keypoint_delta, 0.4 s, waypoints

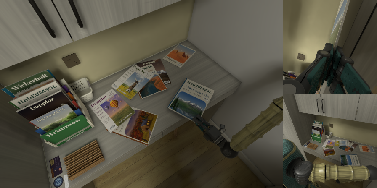R 279 883 391, -60 -2 80, 0 100 3, 3. Base. Camera 909, -6 83 56, 100 7 0

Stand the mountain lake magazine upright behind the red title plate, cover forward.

R441474471521485511521475514 B500500500
